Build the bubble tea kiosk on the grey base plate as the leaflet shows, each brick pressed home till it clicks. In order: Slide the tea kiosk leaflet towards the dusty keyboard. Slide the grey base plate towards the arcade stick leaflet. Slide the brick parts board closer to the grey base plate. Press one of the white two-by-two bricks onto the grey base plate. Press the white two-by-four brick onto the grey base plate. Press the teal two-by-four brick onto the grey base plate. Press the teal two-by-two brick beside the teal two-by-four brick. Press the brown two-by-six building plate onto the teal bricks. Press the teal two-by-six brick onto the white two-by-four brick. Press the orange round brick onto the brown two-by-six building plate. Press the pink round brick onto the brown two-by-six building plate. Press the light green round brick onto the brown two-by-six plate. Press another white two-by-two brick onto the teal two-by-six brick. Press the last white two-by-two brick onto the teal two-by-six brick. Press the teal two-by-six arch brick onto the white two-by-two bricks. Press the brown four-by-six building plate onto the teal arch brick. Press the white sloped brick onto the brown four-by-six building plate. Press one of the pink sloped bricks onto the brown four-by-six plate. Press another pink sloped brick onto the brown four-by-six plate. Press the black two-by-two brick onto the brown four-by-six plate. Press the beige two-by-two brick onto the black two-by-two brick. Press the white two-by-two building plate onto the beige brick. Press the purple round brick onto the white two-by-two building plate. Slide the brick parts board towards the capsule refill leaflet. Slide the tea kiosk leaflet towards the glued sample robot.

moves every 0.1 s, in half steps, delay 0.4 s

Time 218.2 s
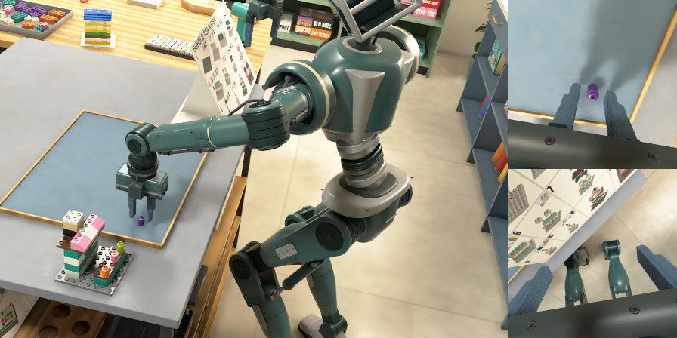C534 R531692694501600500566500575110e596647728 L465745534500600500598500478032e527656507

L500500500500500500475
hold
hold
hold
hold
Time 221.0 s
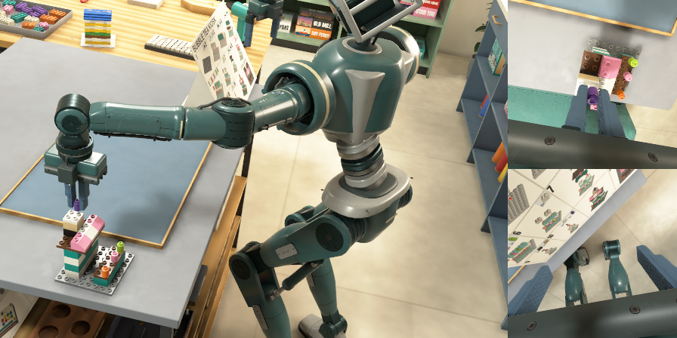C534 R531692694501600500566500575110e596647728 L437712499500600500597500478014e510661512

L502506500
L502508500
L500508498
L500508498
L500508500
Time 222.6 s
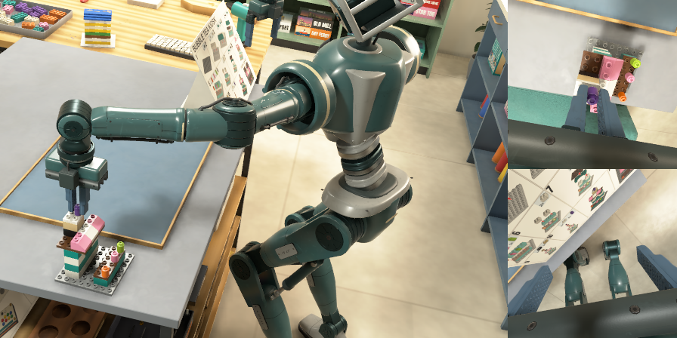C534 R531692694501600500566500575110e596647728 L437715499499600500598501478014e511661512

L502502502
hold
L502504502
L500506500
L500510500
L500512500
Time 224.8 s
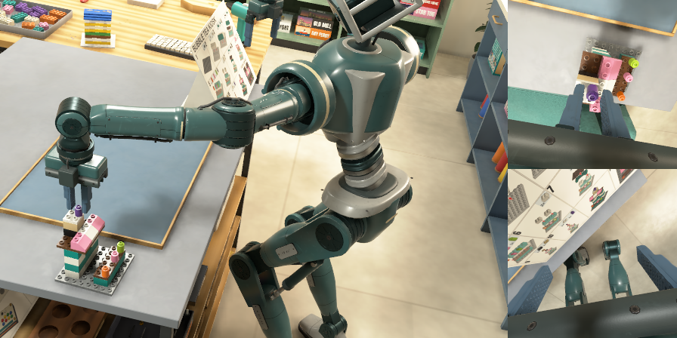C534 R531692694501600500566500575110e596647728 L437712499500600500598500478022e511661512

L571522587e563484485
L570540585e554492487
L566552584502498498500
L564560581
L565566580
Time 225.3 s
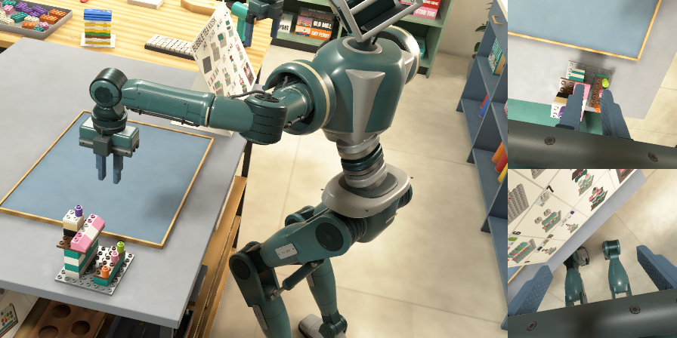C534 R531692694501600500566500575110e596647728 L452705517500600499598500479022e525654508

L563568577500498500500e513500499
L561568577e502504498
L559568576e490504500
L558566572e479504502
L553558565e471506504
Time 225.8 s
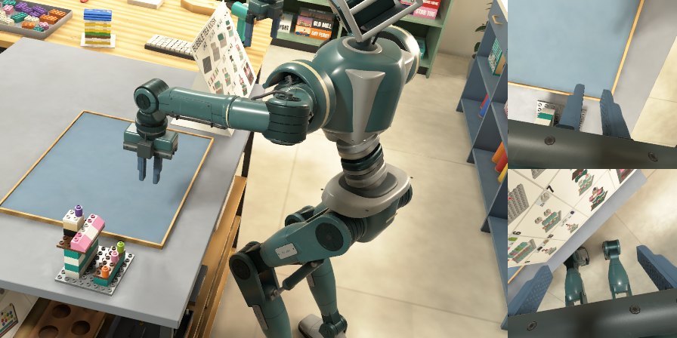C534 R531692694501600500566500575110e596647728 L470721539500600500598500480022e536651506

L540542550500498500500
L524526530
L512512513
hold
hold
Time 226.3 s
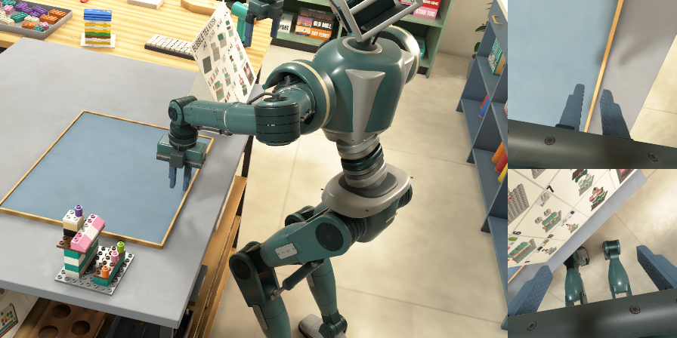C534 R531692694501600500566500575110e596647728 L486738559500600500598500480022e532653506

hold
hold
hold
L498500500
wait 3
L505506513
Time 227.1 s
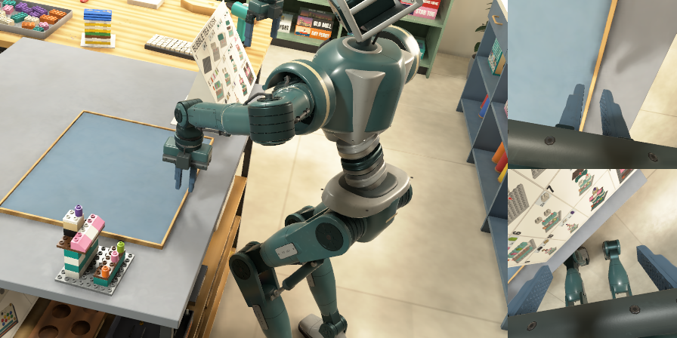C534 R531692694501600500566500575110e596647728 L489740561500600500598500481022e529653507

L509514526
L505522524
L502530511
L502530502
L500522500
L500516500
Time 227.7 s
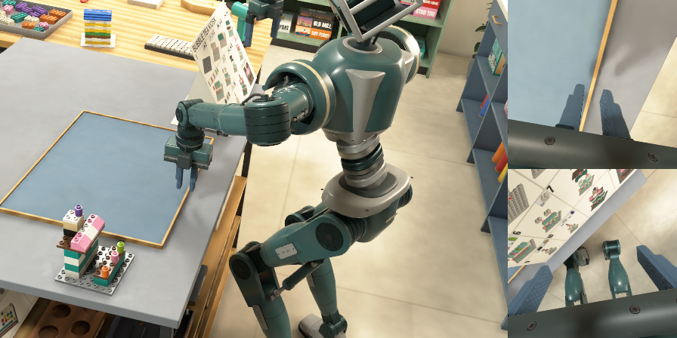C534 R531692694501600500566500575110e596647728 L489742564500600500598500481022e526654507

L500510500
L500504500
hold
L500502500500500500478
hold
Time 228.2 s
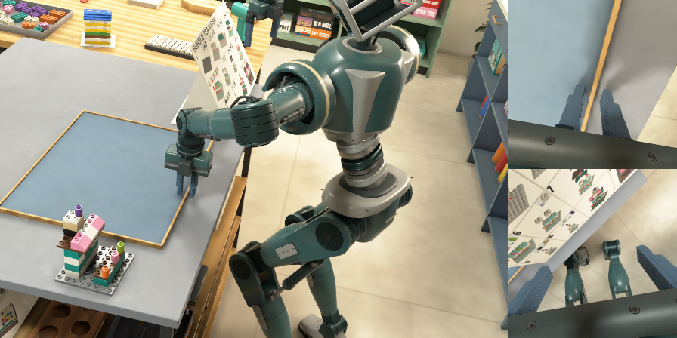C534 R531692694501600500566500575110e596647728 L490748566500600500598500481022e521656508

hold
hold
hold
hold
hold
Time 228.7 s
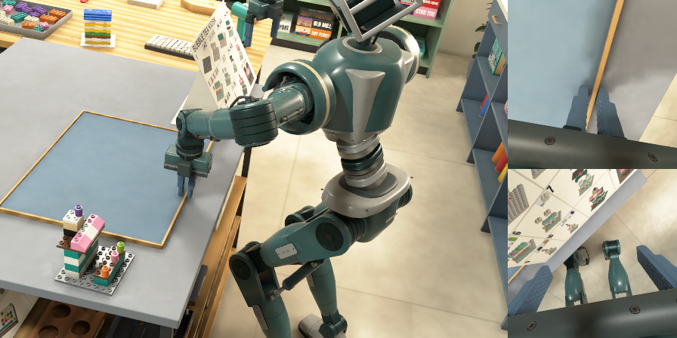C534 R531692694501600500566500575110e596647728 L490749566500600500598500481009e521656508

hold
L498494500
L496486501
L483482504
L465484511
L445490517
L432494520502500502500
L424494522
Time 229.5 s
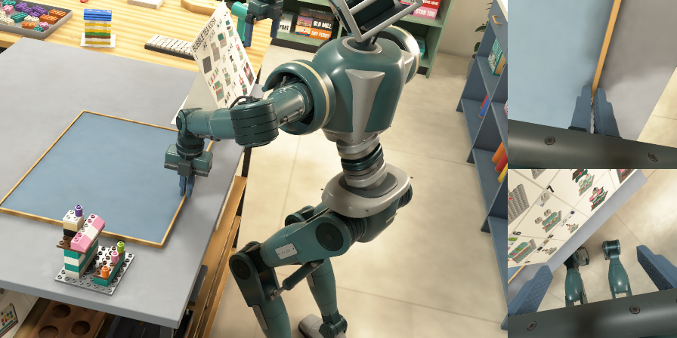C534 R531692694501600500566500575110e596647728 L490748566501600500598499481006e522656508

L421492524
L421492524
L423494524
L423496524
L425496523
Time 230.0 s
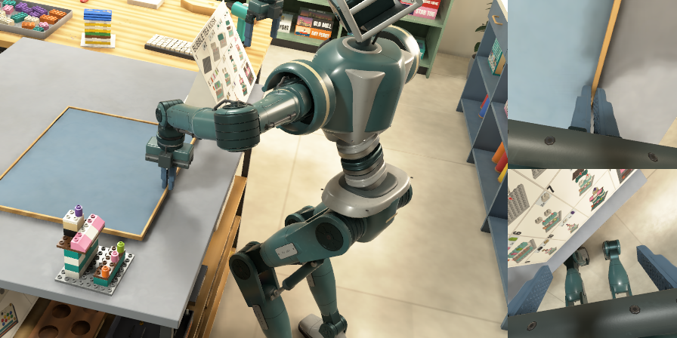C534 R531692694501600500566500575110e596647728 L476746570501600500598499481006e512662511

L424496522502500502500
L424496522
L432496522
L438496519
L452500514
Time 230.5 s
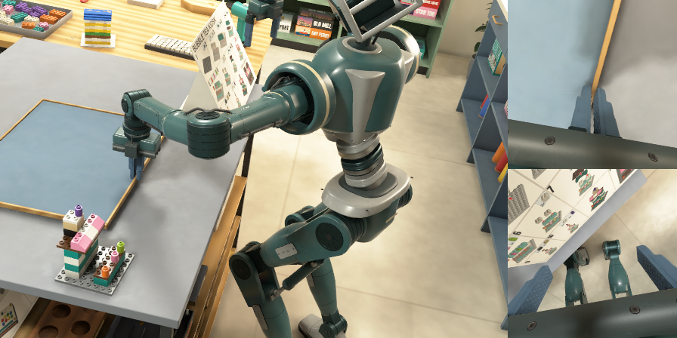C534 R531692694501600500566500575110e596647728 L454746576501600500598499481006e499673518

L465504511
L482508506
L494508501
L500506500
L500500500500500500500
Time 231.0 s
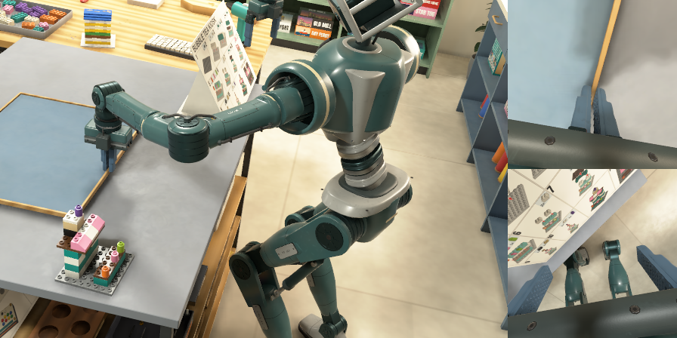C534 R531692694501600500566500575110e596647728 L436746581500600500598500480006e489683528

hold
hold
L500498500
L500502500500500500516
hold
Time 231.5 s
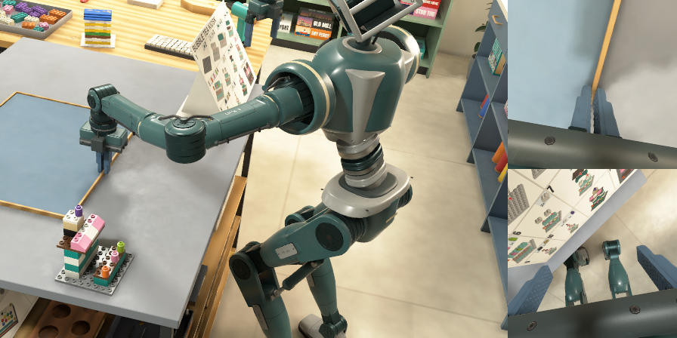C534 R531692694501600500566500575110e596647728 L434749582500600500598500480006e488684530

L502504500
hold
L502498498
L502478498
L500454500500502500500
L501436504502504502500
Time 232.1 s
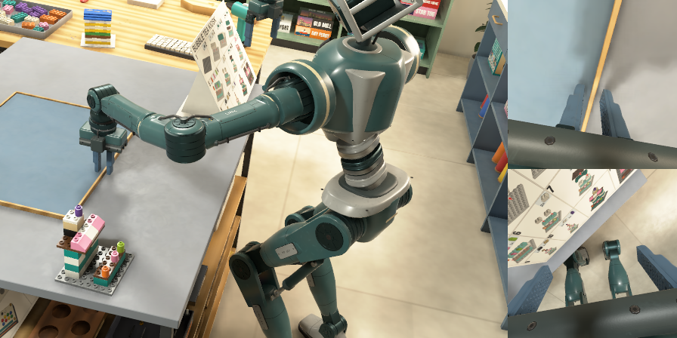C534 R531692694501600500566500575110e596647728 L434749582500600500598500480022e488684530

L506426511505512507504
L516434530512532519500
L526448551519550533503
L532456560524558540500
L534458561524560540503e542470458
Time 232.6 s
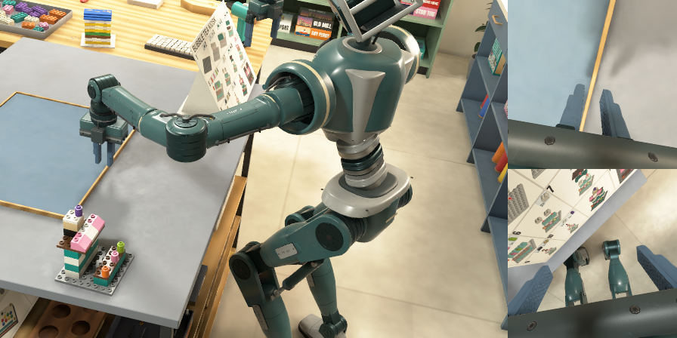C534 R531692694501600500566500575110e596647728 L434740582499600501598501479022e488682529

L536458561524562540500
L537456565526564540503
L539458564526562540500
L540456562524560540503
L541454564524562540500
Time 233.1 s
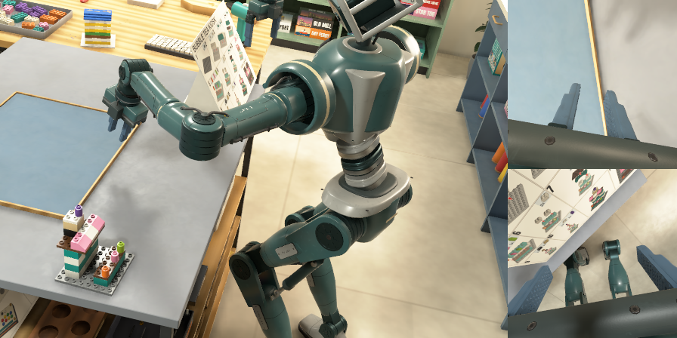C534 R531692694501600500566500575110e596647728 L441725595475594524574534442032e497674520

L544456563526562540500
L544454563526562540500
L546454561524562540506
L548454560524562540500
L551454558526562540500
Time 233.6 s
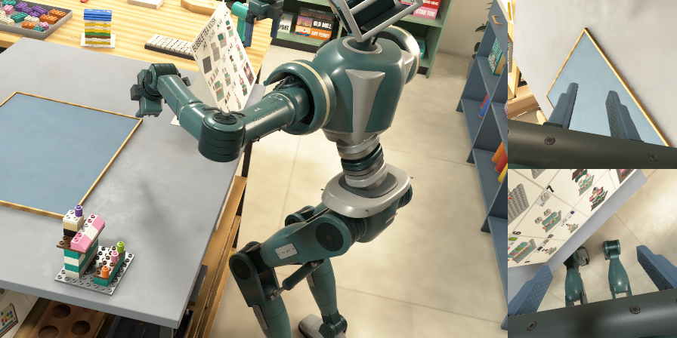C534 R531692694501600500566500575110e596647728 L453713613468572562512568428038e507669513

L553454559526564542500
L551456556524562542505
L550456552524560540500
L549460546523556536500
L539470535518542529500
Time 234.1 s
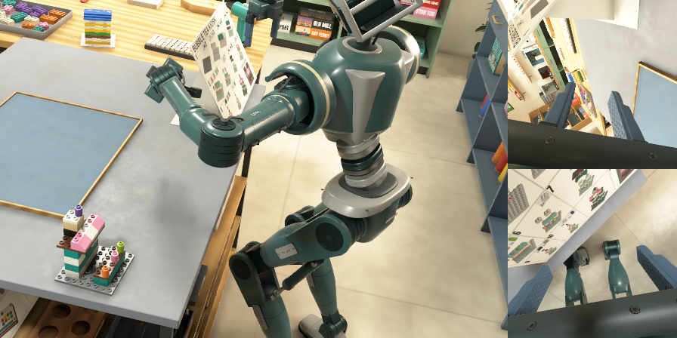C534 R531692694501600500566500575110e596647728 L466700629491544589448575458044e506673513

L524482524512528519500
L512490511506514510500
hold
hold
L500500500500500500500
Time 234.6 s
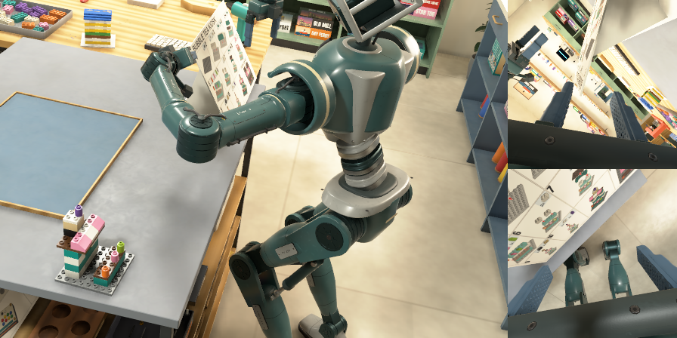C534 R531692694501600500566500575110e596647728 L479689642527528592416554509049e494677523

L500502502
L504506517
L511512533500500500496
L515514544
L515514546500500500495
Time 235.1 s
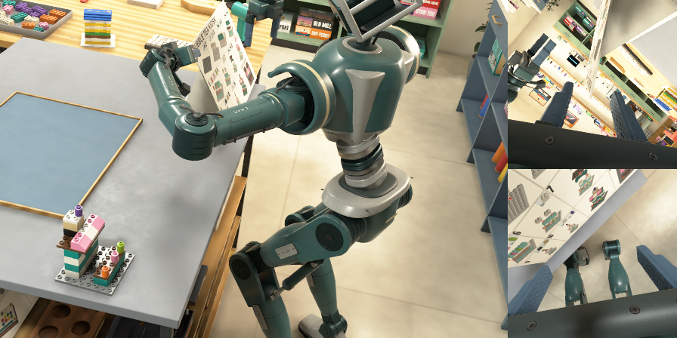C534 R531692694501600500566500575110e596647728 L481688644532527591415550515049e492678524

L515514546
L515512544
Re500500500 L511510533e482496525
L507508522
L504502511
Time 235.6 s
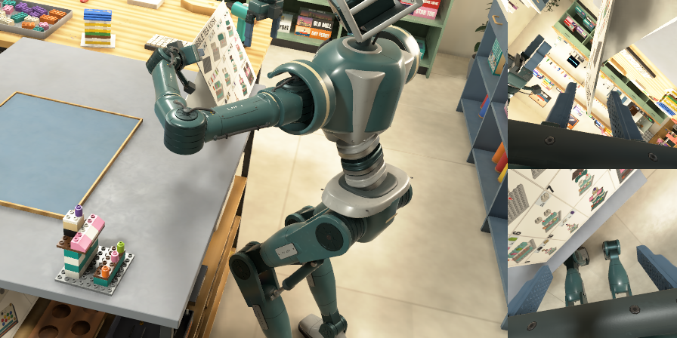C534 R531692694501600500566500575110e596647728 L484691654532527591415550516041e487679530

L501502504
hold
hold
L500500500500500500460
hold
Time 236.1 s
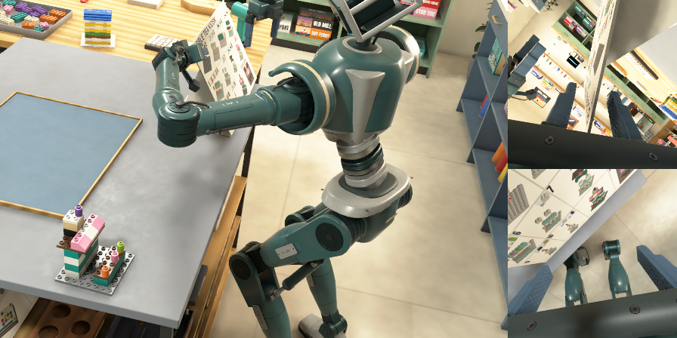C534 R531692694501600500566500575110e596647728 L487693661532526591415550516041e483679537

hold
hold
hold
hold
hold
hold
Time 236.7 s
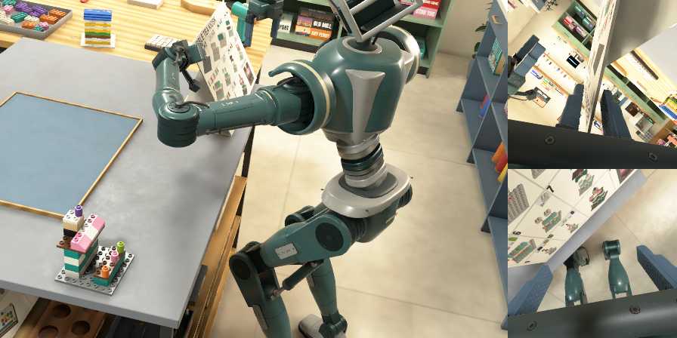C534 R531692694501600500566500575110e596647728 L487693661532526591415550516019e483679537

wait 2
L498500498
L499500494
L497500485
L497500477
L494500464
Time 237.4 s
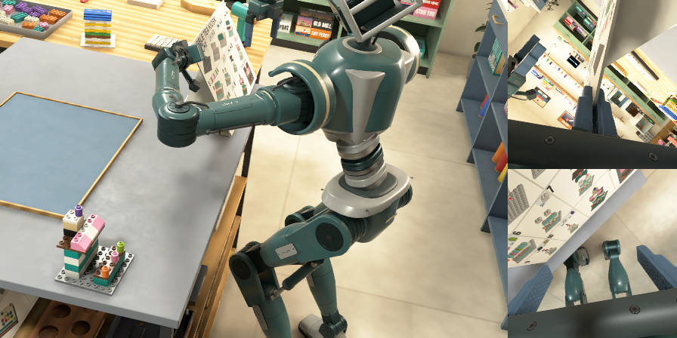C534 R531692694501600500566500575110e596647728 L487693661533526591415550516003e482679537

L492500453
L490500443
L490500434
L489500430
L489500430
